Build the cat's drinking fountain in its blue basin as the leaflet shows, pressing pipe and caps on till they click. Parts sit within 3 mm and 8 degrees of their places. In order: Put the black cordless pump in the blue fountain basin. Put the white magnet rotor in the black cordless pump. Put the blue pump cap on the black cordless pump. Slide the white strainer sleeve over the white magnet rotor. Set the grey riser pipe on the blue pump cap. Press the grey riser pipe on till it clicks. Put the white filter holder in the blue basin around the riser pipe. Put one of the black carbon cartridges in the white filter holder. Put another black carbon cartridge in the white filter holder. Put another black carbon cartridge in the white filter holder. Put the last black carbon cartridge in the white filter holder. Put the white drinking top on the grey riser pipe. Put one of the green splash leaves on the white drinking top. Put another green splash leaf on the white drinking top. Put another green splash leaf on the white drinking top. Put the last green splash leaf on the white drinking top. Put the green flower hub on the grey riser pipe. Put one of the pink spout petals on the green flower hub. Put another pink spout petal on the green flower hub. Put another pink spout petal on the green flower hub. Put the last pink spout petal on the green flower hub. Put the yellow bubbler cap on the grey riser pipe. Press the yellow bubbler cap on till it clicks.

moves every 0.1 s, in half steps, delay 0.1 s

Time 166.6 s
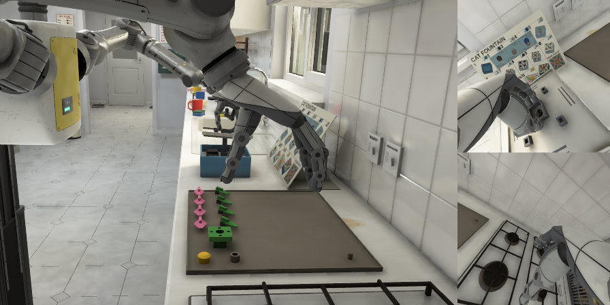C515 R516543389500600500600500492104t509490633i525612635m506613635r489613631e409479360 L499575637490599490401490494035t514475634i525424635m507423635r489453560e398490661

Lt501477493i499511497
L498498498t501477493
Lt501477493
Lt501476493
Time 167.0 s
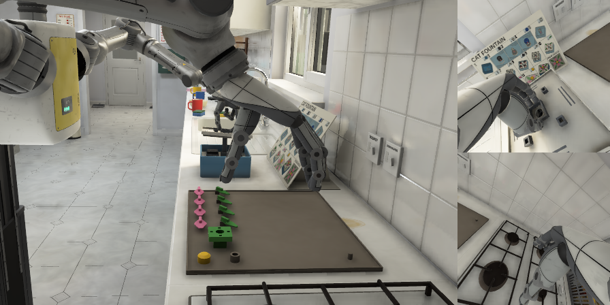C515 R515543389500600500600500492104t509490633i525612635m506613635r489613631e409479360 L499575637490599490401490494035t514475634i526424635m507423635r489453560e398490661

Lt501474492i499512497m499512496
Lt501474492
Lt501474492
L500496500502498502500t501474492
L500496500503498507500t501474492
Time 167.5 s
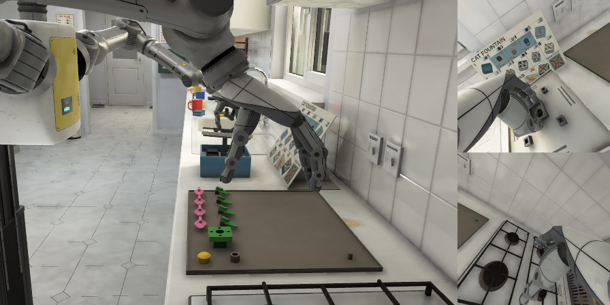C515 R515543389500600500600500492104t509490633i525612635m506613635r489613631e409479360 L499575637490599491401489493035t514475634i526424635m507423635r489453560e398491661

L498498498503500507500t501474492
L498504498t501475492
L498508500t501475492
L498506502t501475493
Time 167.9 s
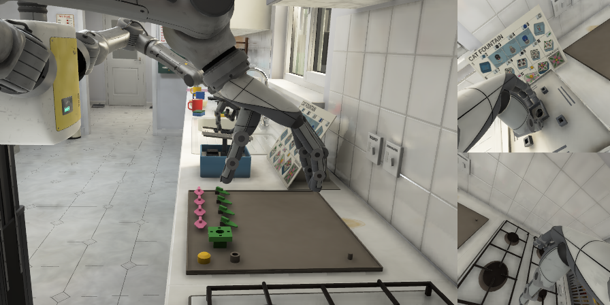C515 R515543389500600500600500492104t509490633i525612635m506613635r489613631e409479360 L499577637487599492401486493035t514475634i526424635m507423635r489453560e400491661

L498504502t501474493
L498502500t501474492
L495500495t501474492
L488500488t501475493
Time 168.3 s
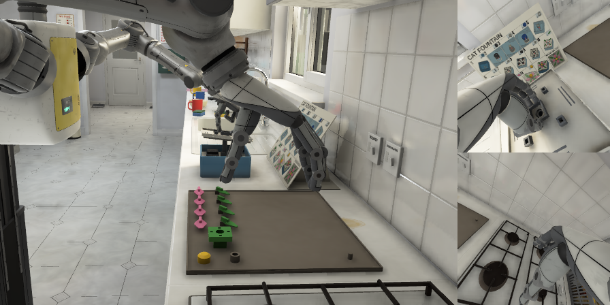C515 R515543389500600500600500492104t509490633i525612635m506613635r489613631e409479360 L499578637487599492401486493035t514475634i526424635m507423635r489453560e400492661

L486500488505498497500t501475493
L489500490509498493500t501475493m500511496
L492500497512500490500t501476493
L498502502512500488500t501476493
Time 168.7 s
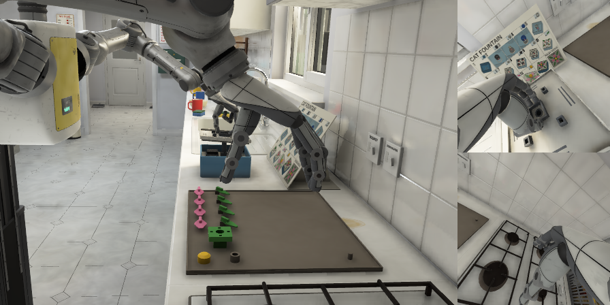C515 R515543389500600500600500492104t509490633i525612635m506613635r489613631e409479360 L497578635491600498401491491035t514475634i526424635m507424635r489453560e398492661

L500502502509500491500t501475493i498511498
L500500500505502495500t501475493
Lt501475492
L498498500500500500500t501476493
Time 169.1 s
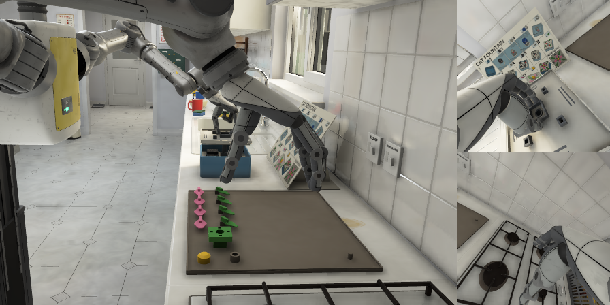C515 R515543389500600500600500492104t509490633i525612635m506613635r489613631e409479360 L498579636496600502400496492035t514475634i525424635m507423635r489453560e397493661

Lt501476493
Lt501476493i499512497
L498504502498500500500t501476493
L498518502496500499500t501476493
L498528502496500499500t501475493
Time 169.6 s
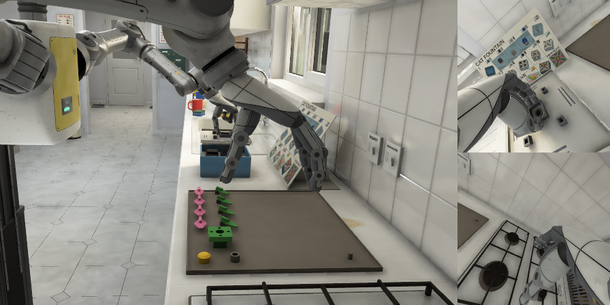C515 R515543389500600500600500492104t509490633i525612635m506613635r489613631e409479360 L498580636496600501400496492035t514475634i525424635m507423635r489453560e398494661

L498530502t501475493
L498526500496500499500t501475493
L498520498493500503500t501476493
L498514500495500505500t501476493e514502498
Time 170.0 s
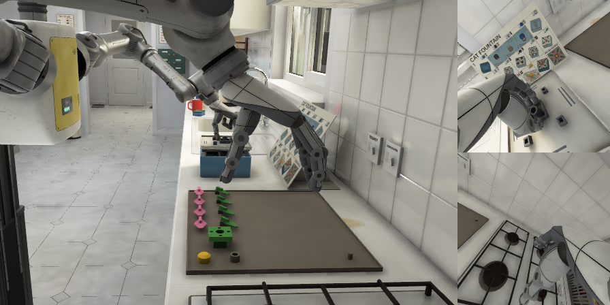C515 R515543389500600500600500492104t509490633i525612635m506613635r489613631e409479360 L498586636495600498400495492035t514475634i525424635m507423635r489453560e399497662

L498510500t501476493e517500496
L498508500t501475493
L496504499t501475493
L498502502t501475493
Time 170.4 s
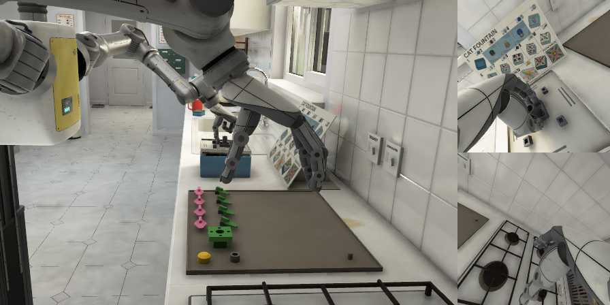C515 R515543389500600500600500492104t509490633i525612635m506613635r489613631e409480360 L498589636493600497401493492035t514475634i525424635m507423635r489453560e401497661

L503500505t501475493
L503502505500500498500t501476493
L500504502503500496500t501476493
L498504500t501474493
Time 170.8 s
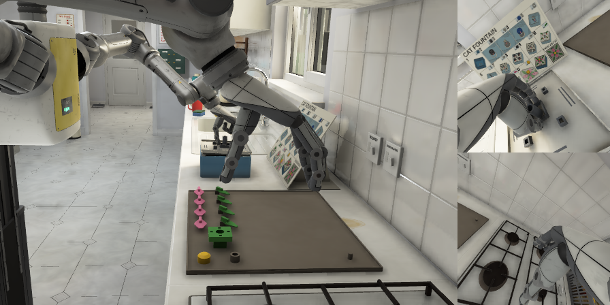C515 R515543389500600500600500492104t509490633i525612635m506613635r489613631e409480360 L498590636494600497401494492035t514475634i525424635m507424635r489453560e401498661

L496506497505500497500t501474492
L494506497t501474492
Lt501474492
L496498497t501475492
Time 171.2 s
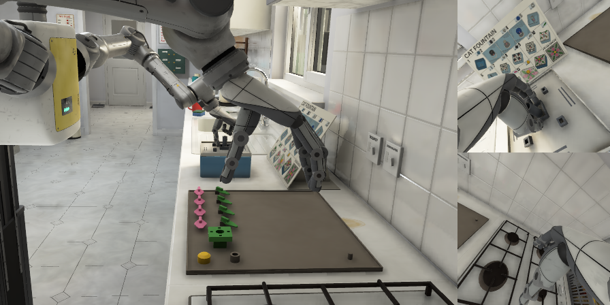C515 R515543389500600500600500492104t509490633i525612635m506613635r489613631e410480360 L498591636495600500400495492034t514475634i525424635m507424635r489453560e401499661

Lt501475492m499512496
L498498500500500498500t501475492
Lt501475492i499512497
Lt501475492
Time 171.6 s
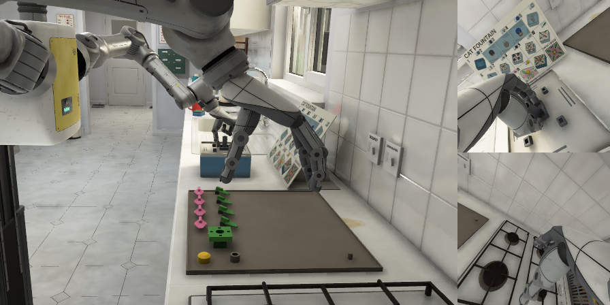C515 R515543389500600500600500492104t509490633i525612635m506613635r489613631e409480360 L498591636495600500400495492034t515474633i525424635m507423635r489453560e401499661

Lt500487497i499506499m500506498
L498498500t500500501i499500500m500501500
L498496500t500501500i500499500m500499500
hold
Lt500500499i500499500m500499500
Lm500499500
L498496502t499505500i500496500m500496500
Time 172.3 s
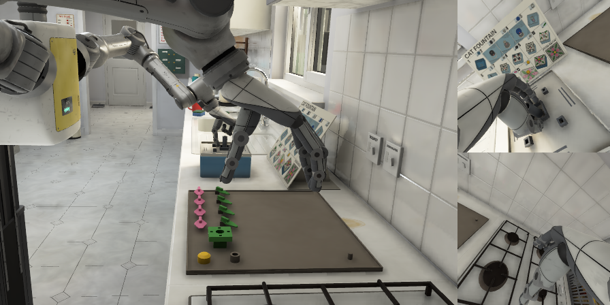C515 R515543389500600500600500492104t509490633i525612635m506613635r489613631e409480360 L498591636496600500400496492039t514476633i525422635m507421635r489453560e401499662

L498494500i500495500m500495500r500502505
L498486500r500503507
L498472500r500503507
L496456499500500498500t500501501r500501505
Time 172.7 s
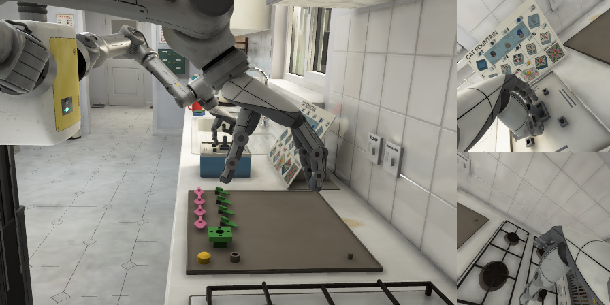C515 R515543389500600500600500492104t509490633i525612635m506613635r489613631e409480360 L498588636496600500400496492048t513481633i525417635m507416635r489456567e400497661

L496442499501500496500r500500504
L496440499501500494500
L496452499
L496470499500500498500
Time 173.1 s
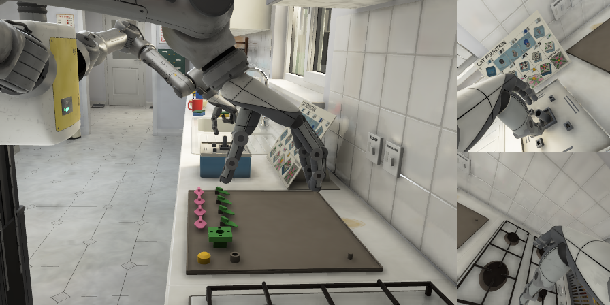C515 R515543388500600500600500492104t509490633i525612635m506613635r489613631e409480360 L498577636499600500400499492049t513482634i525417635m507416635r489456571e395492661

hold
L500498502
hold
hold
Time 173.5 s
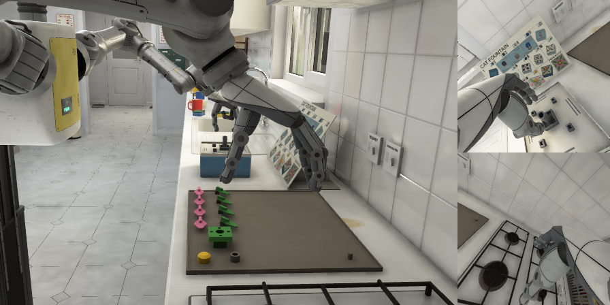C515 R515543389500600500600500492104t509490633i525612635m506613635r489613631e410480360 L498576636500600500400500492049t513482634i525417635m507416635r489456571e395491661

L496498499 B497502497
B487509488
B473518476
B463526465
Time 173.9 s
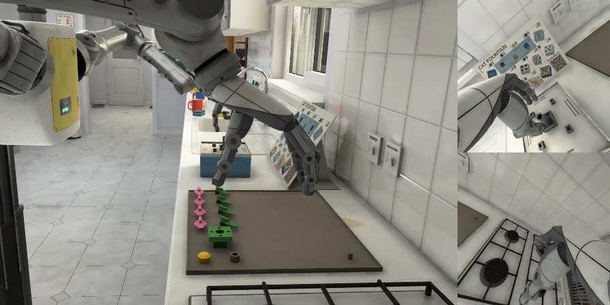C515 R507544386499600500599501488104t509490633i525612635m506613635r489613631e398479361 L498576633499600501400499495049t513482634i525417635m507416635r489456571e394491663

L483494508498500498500 B458530460
L491498507 B458530462
B464525467
B476517477
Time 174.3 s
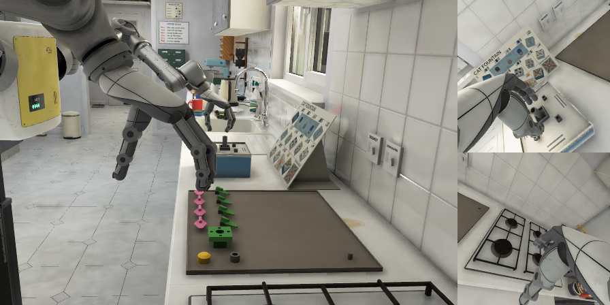C515 R471541384501600500597499477104t509490633i525612635m506613635r489613631e364480370 L490575631501600500400501506049t513482634i525417635m507416635r489456571e394491670

B489507489
hold
hold
hold
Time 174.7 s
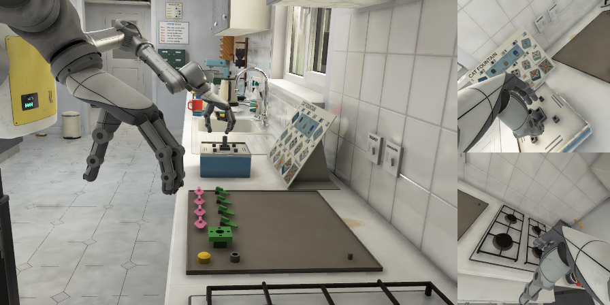C515 R469543382500600500597500475104t509490633i525612635m506613635r489613631e359480371 L492576629500600500400500508049t513482634i525417635m507416635r489456571e394491671

hold
hold
hold
hold
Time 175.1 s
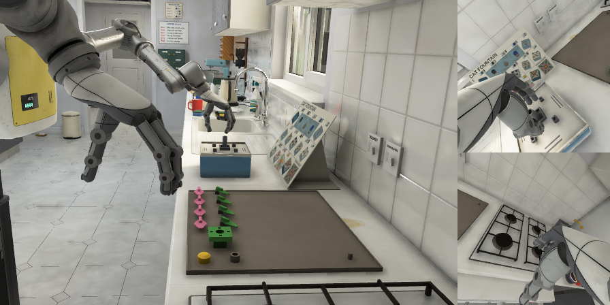C515 R467542383501600500597499475104t509490633i525612635m506613635r489613631e359480371 L491575630500600500400500508049t513482634i525417635m507416635r489456571e394491671

hold
hold
hold
Lt500501500i500498500m500501500
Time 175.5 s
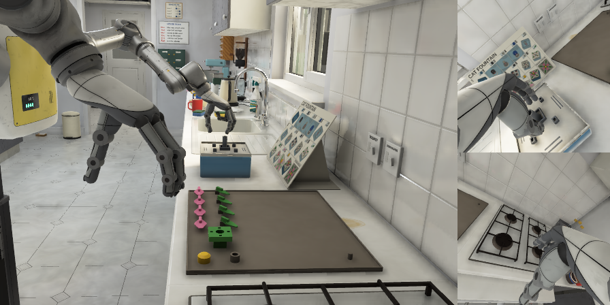C515 R468543382500600500597500475104t509490633i525612635m506613635r489613631e359480371 L492575629500600500400500508049t513482634i525417635m507416635r489456571e394491671

Lt499507501i499491502m499510497
Lt497517501i495482501m498528478
Lt496523499i493478499m499534457
Lt497520498i493482497m501520458
